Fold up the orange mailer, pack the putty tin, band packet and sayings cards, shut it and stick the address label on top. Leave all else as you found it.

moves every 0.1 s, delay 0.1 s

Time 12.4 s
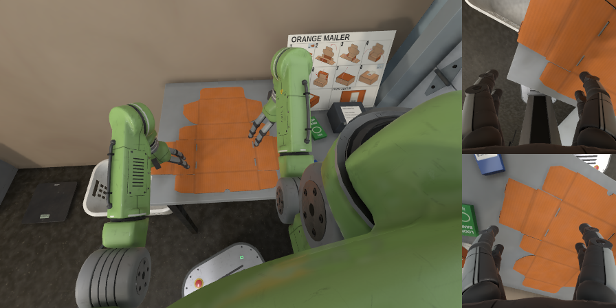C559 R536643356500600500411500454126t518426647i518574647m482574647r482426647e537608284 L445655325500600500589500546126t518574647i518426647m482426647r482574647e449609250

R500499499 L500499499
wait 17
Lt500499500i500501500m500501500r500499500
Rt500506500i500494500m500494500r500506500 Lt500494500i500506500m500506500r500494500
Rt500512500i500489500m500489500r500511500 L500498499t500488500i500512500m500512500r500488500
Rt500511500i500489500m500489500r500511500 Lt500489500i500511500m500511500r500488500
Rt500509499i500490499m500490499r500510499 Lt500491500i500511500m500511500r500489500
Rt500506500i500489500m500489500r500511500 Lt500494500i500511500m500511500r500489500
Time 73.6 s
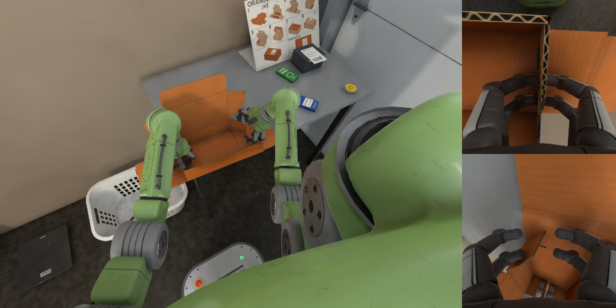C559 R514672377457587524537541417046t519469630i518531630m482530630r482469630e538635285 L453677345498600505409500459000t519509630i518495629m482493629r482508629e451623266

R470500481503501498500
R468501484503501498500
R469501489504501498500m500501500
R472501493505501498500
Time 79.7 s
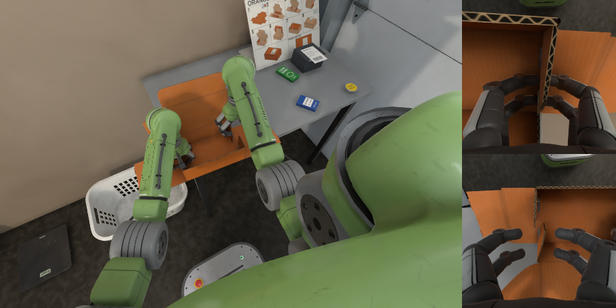C559 R505654367499600503409500459046t519469630i518531630m482531631r482469631e529612295 L453677345498600505409500459000t519510630i518495629m482493629r482508629e451622266

R499535498i500496501m500495500r500505500 L500503497r500476484
R499534498500501500500t500503500i500496500m500495500r500505500 L500501496t501485490
R499534498i500495500m500495500r500505500 L500499496
R499532498t500502500i500495500m500495500r500505500 L500498497
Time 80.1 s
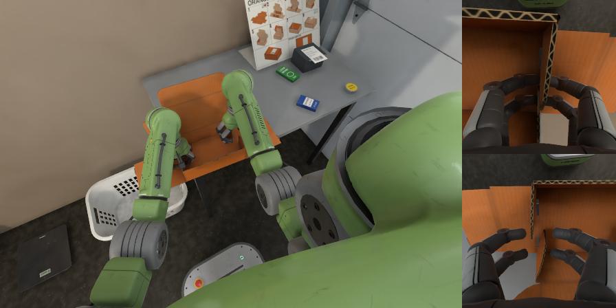C560 R505669367499600502409500460034t519475630i518526630m482524630r482476630e529619293 L453676344498600504409500459000t518509630i518495629m482493630r482507630e452622265

R499526498t500502500i500495500m500495500r500505500 Lm500524482r500477482
R500518498t500503500i500495500m500495500r500505500
R500509498t500503500i500495500m500495500r500505500
Rt500504500i500495500m500495500r500505500
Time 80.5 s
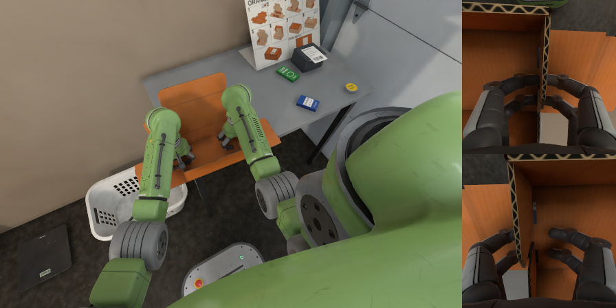C560 R505679367499600502409500460026t519478630i518520630m482519630r482481630e529622292 L453676344498600504409500459000t519509630i518495629m482493630r482507630e452622265

Ri500496500m500495500r500505500
R500501499t500504500i500496500m500495500r500505500
Rt500504500i500496500m500495500r500505500
Rt500504501i500496501m500495500r500505500
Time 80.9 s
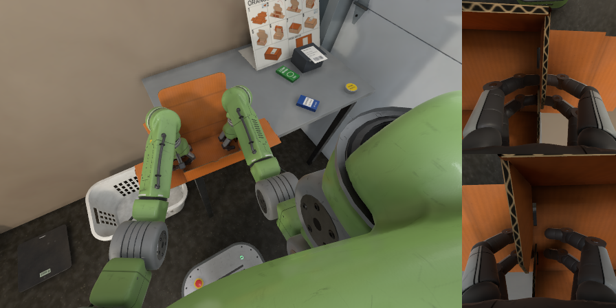C559 R505679367499600503409500460017t519482630i518515630m482513631r482487631e529622292 L453676344498600504409500459000t519509630i518495629m482493630r482507630e452622265

Rt500504501i500496501m500495500r500505500
Rt500504501i500496501m500495500r500505500
Rt500504500i500495500m500495500r500505500
Rt500504500i500495500m500500499r500500499
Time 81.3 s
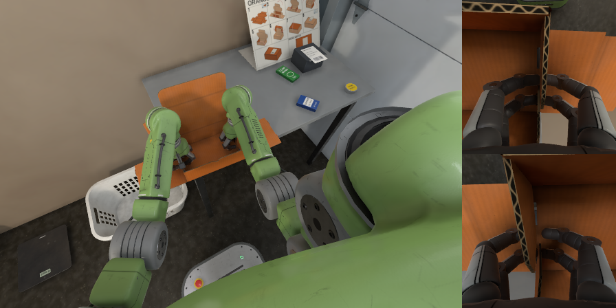C559 R505679367499600503409500460007t519487630i518510630m482508631r482491631e529622292 L453676344498600504409500459000t519509630i518495629m482493630r482507630e452622265

R499505498t500504500i500495500m500500499
R500508498t500504500i500496500
R500512498t500501500i500497499m500495498r500505498 Li500521484m500524481r500476481
R500515498t500507496i500488493m500486492r500515492
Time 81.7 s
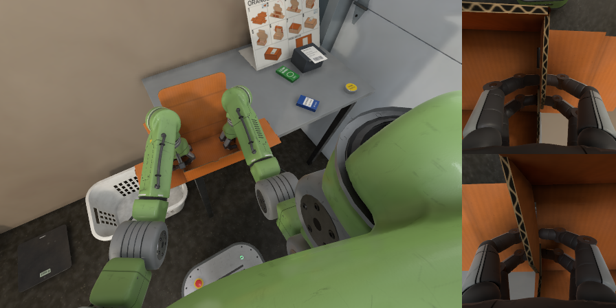C559 R505679367499600503409500460000t519490630i518507630m482508630r482491630e529623292 L453676344498600504409500459000t519509630i518495629m482493630r482507630e452622265

Rt500512492i500481487m500479485r500522485
Rt500514492i500479486m500478484r500523484
hold
Ri500481488
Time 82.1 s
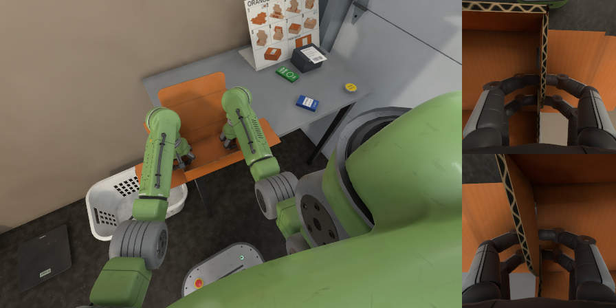C559 R505680368499600504409501460000t519492627i518505626m482506628r482493628e529623293 L453676345499600504409500458000t519509630i518495630m482493630r482507630e451622266

Lt499489493i500517488m500520486r500481486
L500499501t500496498i500506497m500508496r500493496
Lt500501500i500500501m500500501r500500501
L500498501t500502500i500499500m500499500r500501500
L500496500i500498500m500498500r500502500
L500488500t500502499i500498499m500498499r500502499
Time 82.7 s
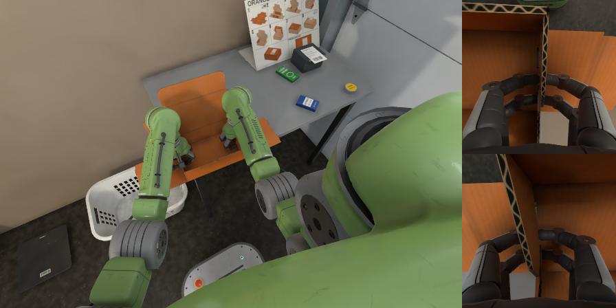C559 R505680368499600504409501460000t519492627i518505626m482506628r482493628e529623293 L453675345499600504409500459002t519511631i518494631m482491631r482509631e451622267

L499477500t500505500i500492499m500493499r500507499
L499465499t500511501i500487500m500488500r500512500
L498460494499502498500t500514500i500482500m500484500r500516500
L490464477500510489500t500515500i500482501m500484500r500516500e488495485
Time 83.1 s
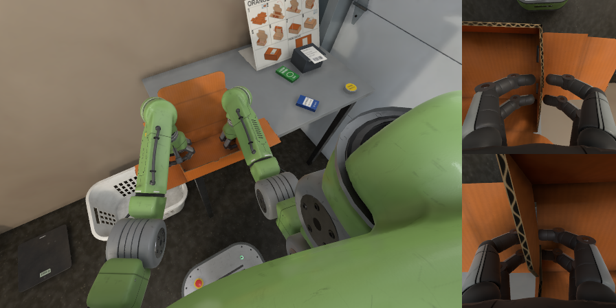C559 R505680368499600504409501460000t519492627i518505626m482506628r482493628e529623293 L453664344499600504409500459019t519519631i518485630m482483630r482517631e451619267

L479473459502518480500t499509501
L467486447504523472500
L461497447505522469500r500503500
Re500505498 L455513465505507473500m500499500e476495471
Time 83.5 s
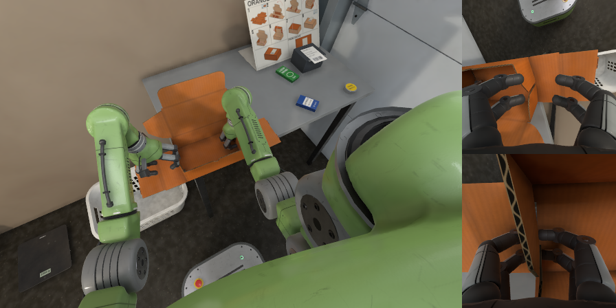C559 R505680368499600504409501460000t519492627i518505626m482506628r482493628e529623294 L442654325534594505407535487045t518531632i518470631m482470630r482530630e441618251

L451527486504490479500t500500499
L451535500503479485500
L455534505502477489500
L471523505501484494500
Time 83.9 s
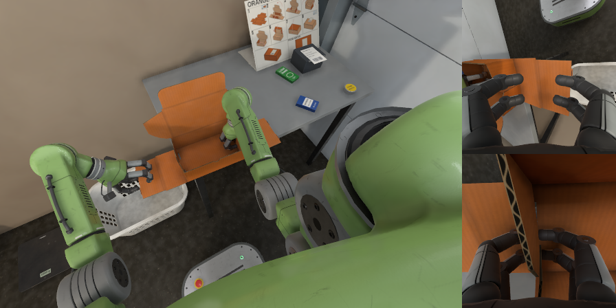C559 R505680368499600504409501460000t519492627i518505626m482506628r482493628e529624293 L423667322554582520423557471045t518531631i518469631m482469630r482531630e433622247

L488510503501492498500
hold
hold
L500513501
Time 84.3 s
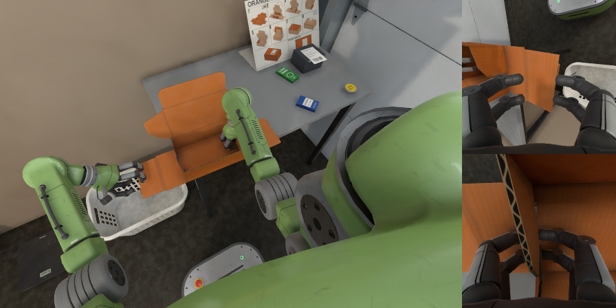C559 R505680368499600504409501460000t519492627i518505626m482506628r482493628e529624293 L420669323554581524426559467046t518531631i518469631m482469630r482531630e432624246

L500525502
L502530502
L505525504
L513516507
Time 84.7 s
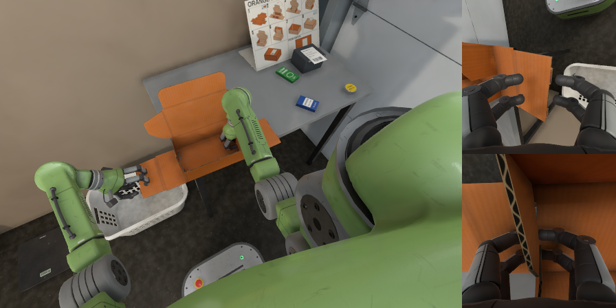C559 R505680368499600504409501460000t519492627i518505626m482506628r482493628e529624293 L421678323554581524426559467046t518531631i518469631m482469630r482531630e432626246

L519505509500500500500
L519492509501500499500
L515482508501500498500
L509474505502500496500
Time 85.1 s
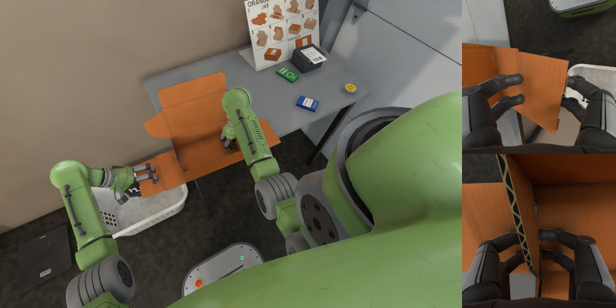C559 R505680368499600504409501460000t519492627i518505626m482506628r482493628e529624293 L428678327555580525427560467046t518531631i518469631m482469630r482531630e434628247

L505468503503500494500
L506464503504500491500
L510462506505500488500
L514463508505501486500
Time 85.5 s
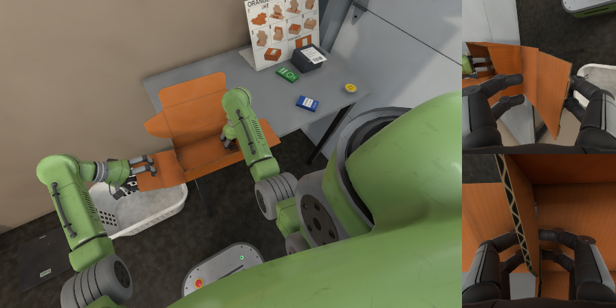C559 R505680368499600504409501460000t519492627i518504626m482506628r482493628e529624293 L432663328563572529435570471046t518531631i518469631m482469630r482532631e434623246

L518463509506501485500r500499500
L522466511507500483500
L525470512508500482500
L526475513509500481500t501499499
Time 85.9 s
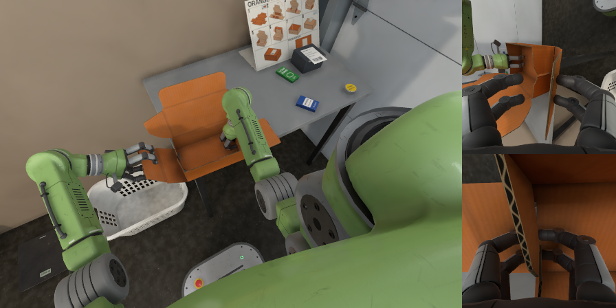C559 R505680368499600504409500460000t519492627i518505626m482506628r482493628e529624293 L439649332576555534450583477046t518532631i518469631m482469630r482531631e434621247

L526479513509500481500
L524484512508500481500
L523487512508500481500
L524491512509500481500t499500500
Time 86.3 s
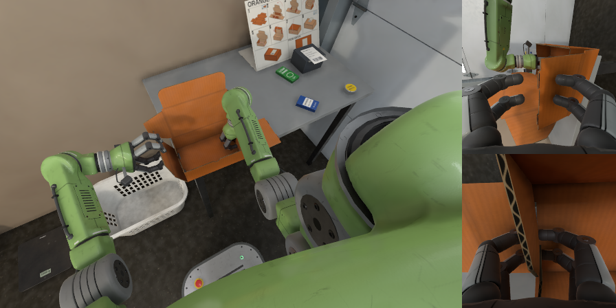C559 R505680368499600504409501460000t519492627i518505626m482506628r482493628e529624293 L451639337588526539477597489045t519531630i518469631m482469630r482531631e435623247

L523496511509500482500
L515507507506500487500
L506516503503500492500
L499522500
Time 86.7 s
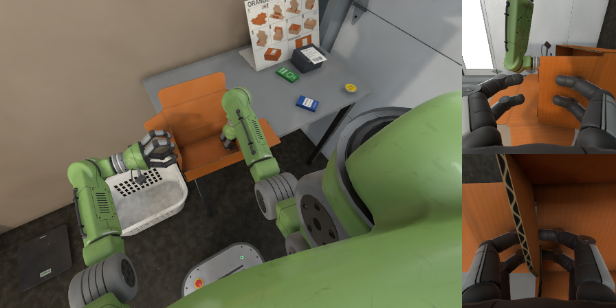C559 R505680368499600504409501460000t519492627i518505626m482506628r482493628e529624293 L457640340591505540496600498045t518531630i518469631m482469630r482530630e436626248

L495525498
L495525498499500502500
L497524499498500505500r500502500
L500521501496499509500r500502501
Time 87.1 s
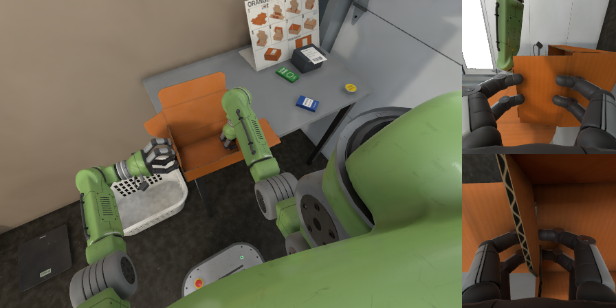C559 R505680368499600504409501460000t519492627i518505626m482506628r482493628e529624293 L456650339591507540494600497045t518531630i518469631m482469630r482530630e435628249

L502519502494499512500
L504512503493500515500
L505506503492500517500r500499500
L505503503491500519500
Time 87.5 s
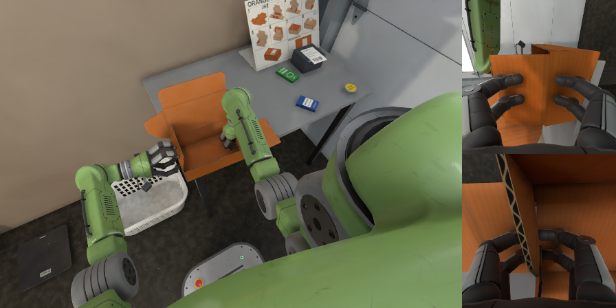C559 R505680368499600504409501460000t519492627i518505626m482506628r482493628e529624293 L456656340588528539474596489046t518531630i518469631m482469630r482532631e437627248

L506503503491500519500
L506502503491500519500
L506503503491500518500
L506504503491500518500m500499501
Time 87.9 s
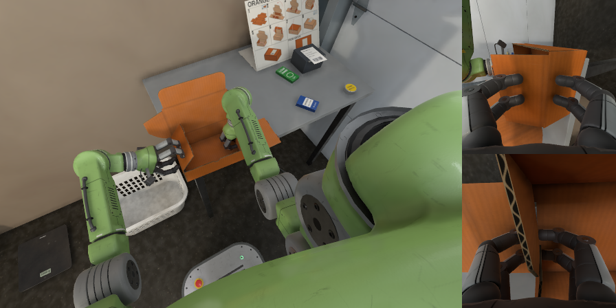C559 R505680368499600504409501460000t519492627i518505626m482506628r482493628e529624294 L458658340577554534451584478046t518531630i518469630m482469630r482531631e439625248

L505504503491500519500i500499501
L505505503491500519500
L505505503491500519500
L505505503491500519500
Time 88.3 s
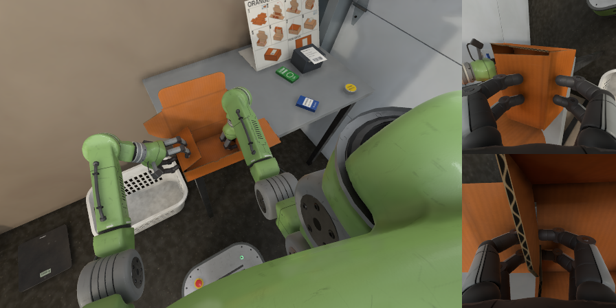C559 R505680368499600504409501459000t519492627i518505626m482506628r482493628e529624294 L459660341559576527431565469046t518531630i518469630m482469630r482531631e442622251

L504505503491501519500
L504506502491501519500m500500501
L503507502491500519500
L503507502492500519500
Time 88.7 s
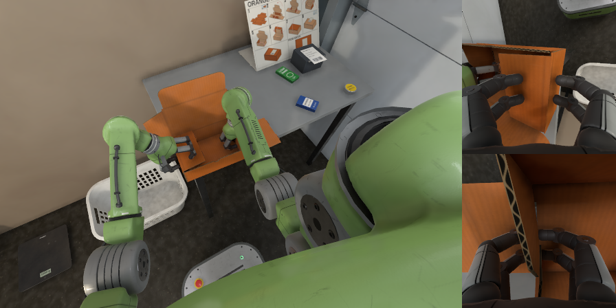C559 R505680368499600504409501459000t519492627i518505626m482506628r482493628e529624293 L459662341540590518418544464046t518531630i518469631m482469631r482531631e445619255

L502508501493500519500
L502510501498499519500
L501512501504498518500
L501513501508498518500
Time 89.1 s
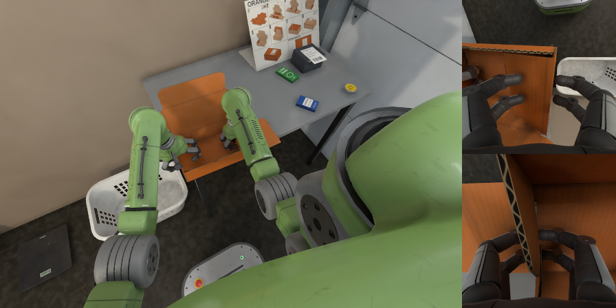C559 R505680368499600504409501459000t519492627i518505626m482506628r482494628e529624293 L459666341512598514410517460046t518531630i518468630m482469631r482531631e451618257

L500514501510499517500m500500499
L500517501510499515500
L499519501510499512500i500501500
L499519501511499510500
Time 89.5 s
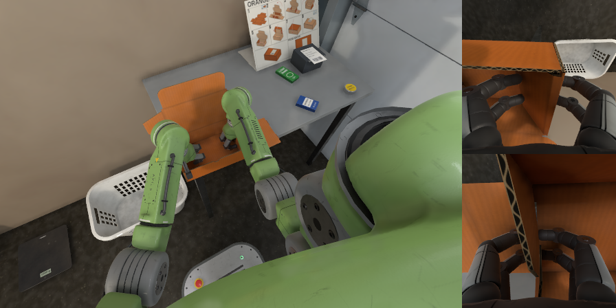C559 R505680368499600504409501459000t519492627i518505626m482506628r482494628e529624294 L459671342493596526408504460047t518531630i518468631m482469631r482531631e453623252

L499517501510499508500i500502500
L499511500507499505500
hold
Li500502500
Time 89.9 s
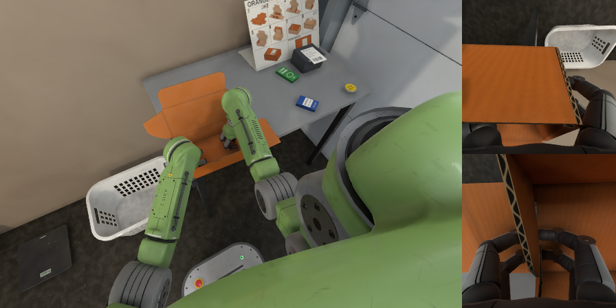C559 R505680368499600504409501460000t519492627i518505626m482506628r482494628e529624294 L458676342483591537409500459047t518531630i518468631m482469631r482531631e454628245

hold
Lt500496500i500501500m500503500r500497499
Lt500494500i500499500m500505500r500495499
L499501501i500499500r500495500
L498501500t500501500m500505500r500495500
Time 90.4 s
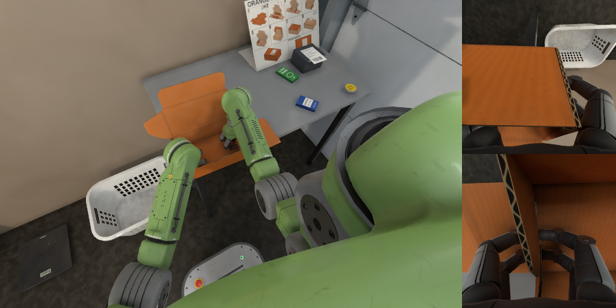C559 R505680368499600504409501460000t519492627i518505626m482506628r482493628e529624293 L458676342483591537409500459043t518526630i518467631m482473630r482527630e454628244

Li500501500m500505500r500495500
L499501500i500502500m500501500r500499500
L498501500t500493498i500514496m500512495r500489495
L497501500t500484493i500525488m500523487r500478487
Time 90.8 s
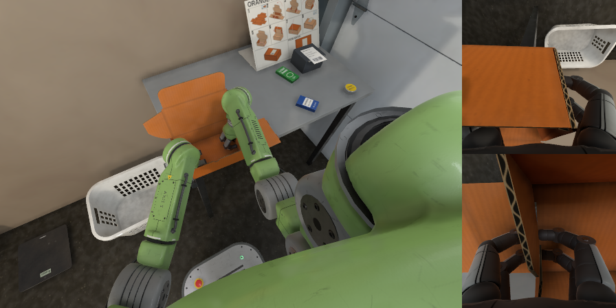C559 R505680368499600504409501459000t519492627i518505626m482506628r482494628e529624293 L458676342483591537409500459044t518528630i518468631m482474631r482525631e454628244

L497501500t500480490i500531482m500529481r500472481
L498500500t500486493i500522488m500521487r500475484
L500499500501501500500t501489495i500511497m500514493r500478487
L502498501t501488496i500508501m500512498r500478489
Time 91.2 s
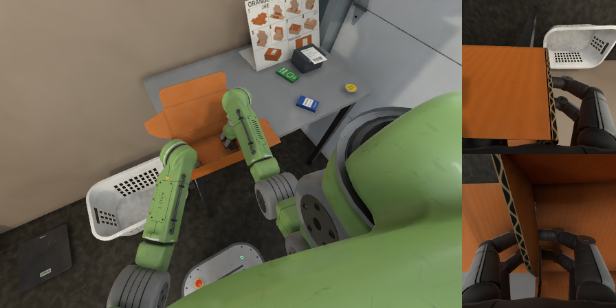C559 R505680368499600504409501459000t519492627i518504626m482506628r482493628e530624293 L456677341483592537409500459008t518515626i518492619m482492622r482514625e454629243

L501499501i500510499r500478487
L500499501i500511496m500514495
Lt499489492i500512492m500514492r500478483
L499500501
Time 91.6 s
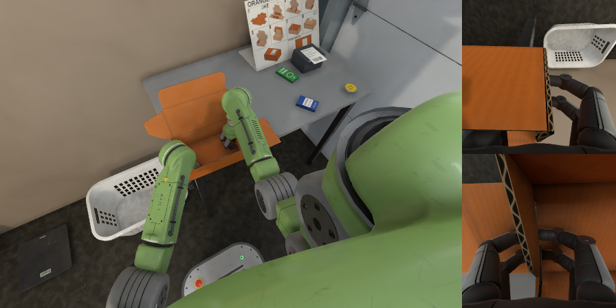C559 R505680368499600504409501459000t519492627i518504626m482506628r482493628e529624294 L455676341484591538409500459006t519513628i518491623m482491625r482513629e453629242

L498500501501500501500t500492494i500511493m500512494r500480485
L497500500t501490492i500513491m500514492r500478482
L497500499t501490493
L496500499m500515492
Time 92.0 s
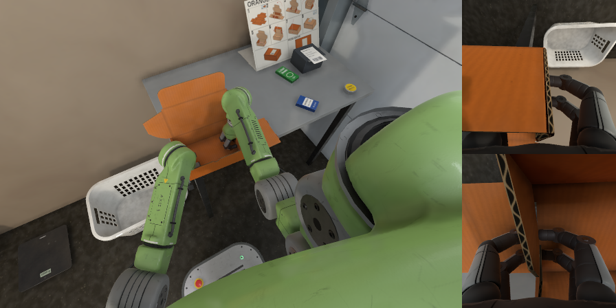C559 R505680368499600504409500460000t519492627i518505626m482506628r482494628e529624293 L455676341483591538409500459006t519513627i518490623m482491625r482512629e453629242

L495500499i500514490m500515493
L494500498
Li500515489r500479483
hold
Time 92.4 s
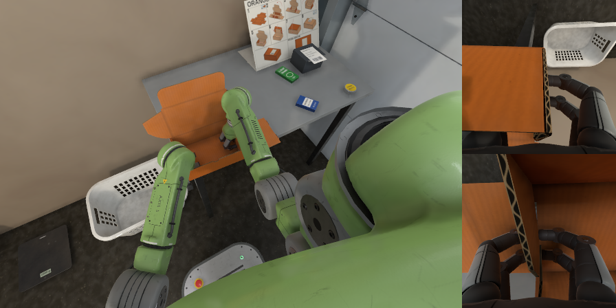C559 R504680368499600504409500460000t519492627i518505626m482506628r482494628e529624293 L454676341483591539409500460006t519512627i518490623m482490626r482512629e453629241

L495501498i500515488
hold
Li500516487
Lt499492494
hold
Li500516486m500515493
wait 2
R501509497t500510495i500484491m500482489r500518489 Li500516485
R501506497t500504498i500493497m500492496r500508496 Lt501492495
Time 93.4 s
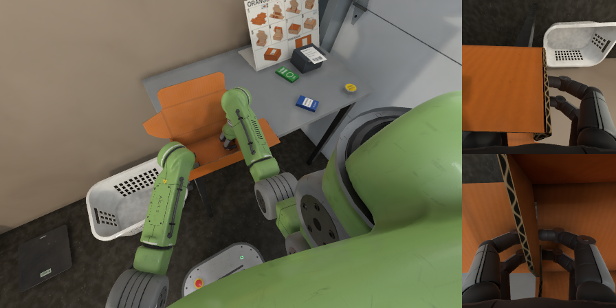C559 R504680368499600504409500460000t519492627i518505626m482506628r482494628e529624293 L454676341483591539409500459006t518512627i518490623m482490626r482511629e453629241

R501502497t500499500i500499500m500499500r500501500 Lm500515494
R501498497500500500500t500499500i500501500m500501500r500499500 Lt500492495
R501490498t500498500m500501500r500499500 Li500516484
R501480498t500498499i500501499m500501499r500499499
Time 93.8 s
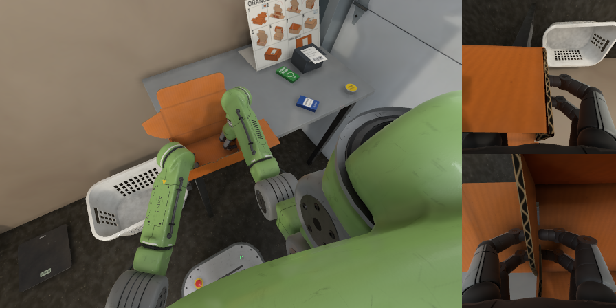C559 R505679367499600503408500460000t519490628i518506628m482508629r482492629e529623292 L454676340483591539409500459006t518512627i518490623m482490627r482512628e453629240

R502470499t500496499i500503499m500503499r500497499 Lt500493496i500515486m500512496r500481485
R503464499r500497499 Lt500493495m500512495r500480484
R504461500499500501500t500499500 Lt500492495i500516485m500514494r500479484
R503461499499500503500t500500502i500505502m500504501r500496501 Lt500493496i500515486m500512495r500481486
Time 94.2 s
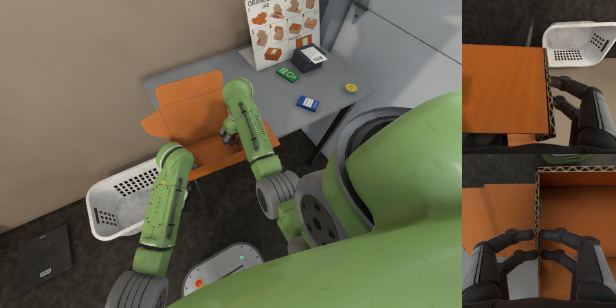C559 R506669367499600504408500460006t519486627i518509626m482510628r482490628e530620292 L454676339483591539409500459006t518512628i518490622m482490627r482512628e453629240

R494466498497500512500t500499503i500505503m500504502r500496502 Li500515485m500513495r500480485
R484473496495501522500i500505503m500504502 Lm500512495r500481485
R477480494493502530500t500498502r500498502 Lt501497499i500511490m500506499r500486490
R474485493493503533500i500502501 Li500510490r500487490
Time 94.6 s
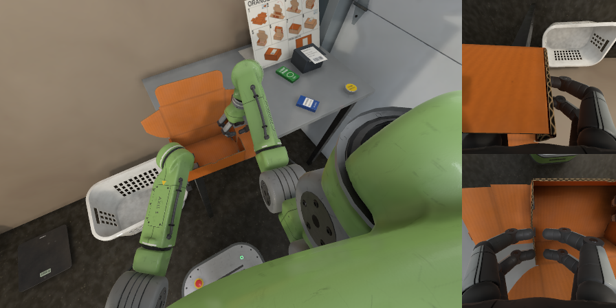C559 R502654366477597500410479461013t519485629i518514629m482515630r482485630e532612293 L454676339483591539409500459006t518512628i518490622m482490627r482512628e453629240

R472487493493503534500m500501501r500499501 Lt500496497i500512487m500508497r500484488
R472488493493503533500i500501501 Lt500494496i500514486m500512494r500482486
R472488493493503533500 Lt500492495i500516484m500515492r500480485
R474490493494503531500 Lt500492496
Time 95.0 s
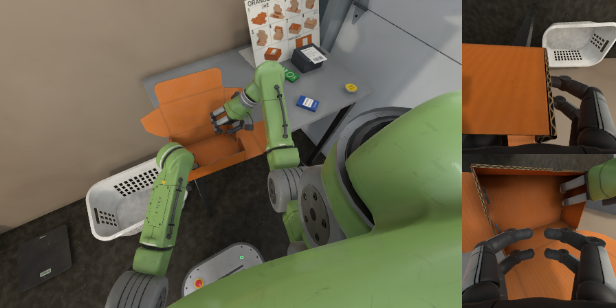C559 R489648363436577493429438468015t519484630i518515630m482516631r482484631e536614291 L454676339483591538409500459006t518512627i518490622m482490628r482511628e453629240

R483493495496502521500 Lt500496498i500513487m500510495r500484489
R493498497498501510500 Li500513488m501509496
R498499499 Lt500498500i500510491m501506498r500487492
Lt500496499i500512489m501509496r500485490
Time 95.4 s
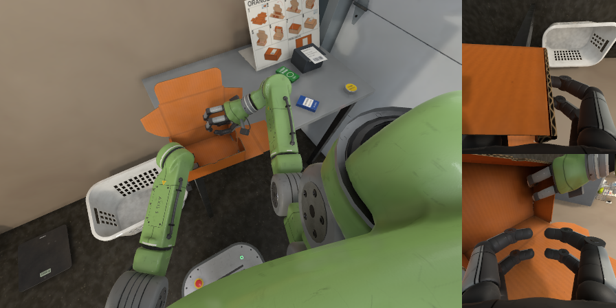C559 R483645362419559492445421473016t519484630i518516631m482516631r482484631e537615290 L454676339483591538409500459006t518512627i518490622m482490628r482511628e453629240

Lt500494498i500514487m501512494r500482488
Lt500492496i500516485m501515492r500480485
Lt500494497i500515486m501513493r500482487
Lt500498499i500511490m501507497r501487491
Lt500499500i500510491m501506498r501488492
R500499498
Lt500496499i500512489m501509496r501485490
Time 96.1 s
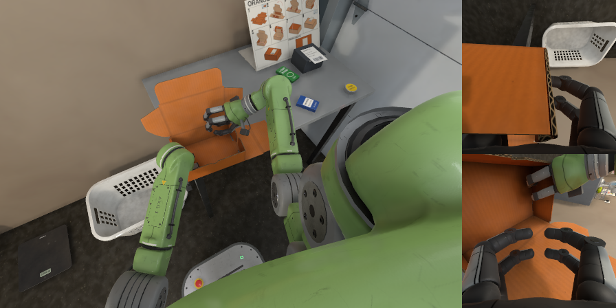C559 R483645362419558492446420473016t519484630i518516631m482516631r482484631e537616290 L454676339483591538409500459006t518513628i518490622m482490628r482512628e453629240

Lt500494497i500514487m501512494r501483488
Lt500492496i500516485m501515492r500480486
Lt500496499i500513489m501510496r501484490
R489501495t499505500i500495500m500495500r500505500 Lt500498500i500510492m501506498r501488493
R469503488 Lm501506498
R453505483500501500500t500505500i500495500m500495500r500505500 Lt500497499i500511490m501508497r501486491
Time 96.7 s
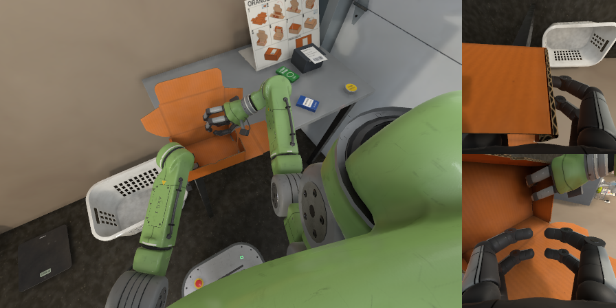C559 R479646361419558492446420473011t518487630i518514631m482514631r482486631e535617289 L454676339483591538409500459006t518513628i518491622m482490628r482512628e453629240

R448504482t500503500i500495500m500495500r500505500 Lt500495498i500513488m501511495r501484489
R449505482t500503500i500495500m500495500r500505500 Lt500493496i500515486m501513492r501481487
R451506484501502501500t500503500i500495500m500495500r500505500 Lt500497499i500511489m501508496r501486491
R457508487t500504500i500496500m500495500r500505500 Lt500498500i500509492m501506498r501488493
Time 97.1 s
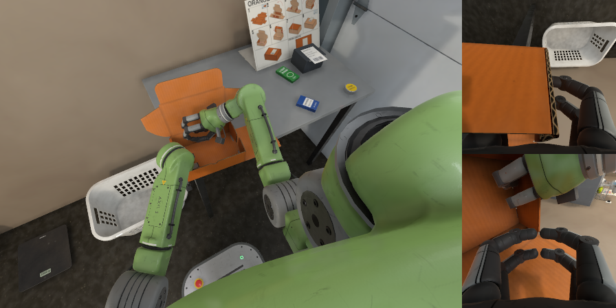C559 R459648354419558492445420474001t518491631i518508631m482508631r482492631e531619285 L454676340483591538409500459006t518512628i518491621m482490628r482512628e453629240

R466511491t500504500i500497500r500503500
R478513495500500500500t500502498i500496497m500495497r500505497
R490514497t500502498i500495497m500495497r500505497 Lm501506497
R497514498 Lm501506497
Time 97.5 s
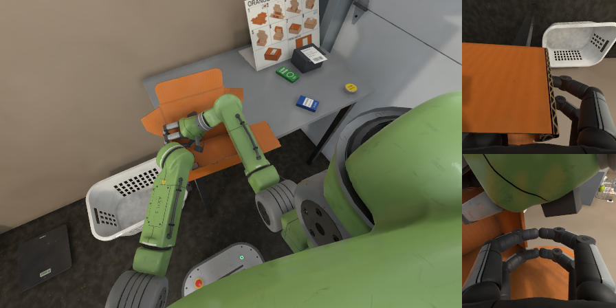C559 R446653352419558493445420474000t518493631i518506631m482506631r482494631e529621286 L454676339483591538409500459006t518513628i518491621m482490628r482512628e453629240

R500513499 Lt500497498i500511490m501508496r501487491
R501513499t500504498i500491495m500491494r500510494 L500500499m501508496
R501516499t500510494i500481487m500481486r500519486 L500502499t500495497i500513488m501510494r501484489
R500517499t500515488i500473477m500473476r500527476 L501503499t500493496i500514487m501513493r501481487
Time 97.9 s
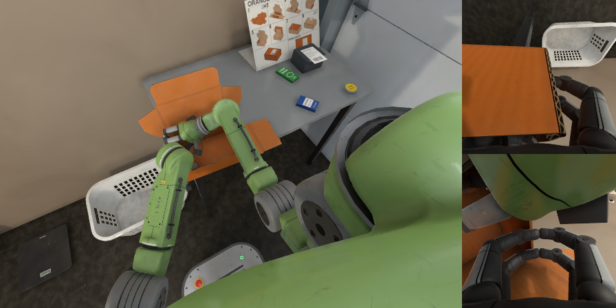C559 R446657352419558493446420474000t518495629i518506630m482506631r482494631e529622286 L453676340483591538409500459006t518513628i518491621m482491628r482512628e453629240

R500520498t500513489i500473478m500474477r500526477 L501504500t500492496i500515486m501514492r501479486
R500521498t500508493i500477485m500480484r500520484 L501505500m501514492
R501520498t500503497i500482492m500486489r500514489
Rt500498500i500487497m500492494r500508494
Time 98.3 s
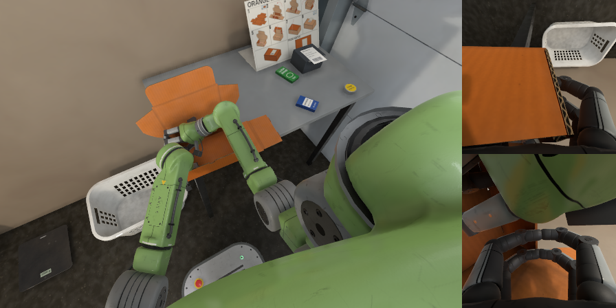C559 R445658353418557494446420474000t518499626i518509627m482505630r482495630e528623288 L453677341483590539409500459006t518513628i518491621m482491628r482512628e453630241

Rt500503496i500479490m500484486r500516486
Rt500508491i500472481m500477477r500524476
R501518498r500523477
R501514498t500507492i500473482m500478478
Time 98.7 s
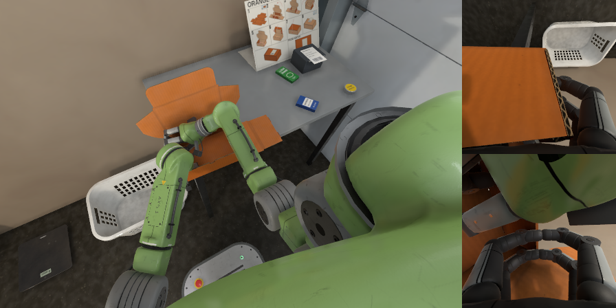C559 R445659353418557493446420475000t518499625i518510626m482505628r482495629e528623288 L453677341483590539409500459006t518512628i518491621m482491628r482512628e453630241

R501507498i500473483m500478479r500522479 Li500515486
R501500498t500506493i500474483m500479480r500521479
R501493498t500506493i500477485m500481482r500519481
R501486498t500503496i500483490m500486488r500515487 Lt500493497r501480487
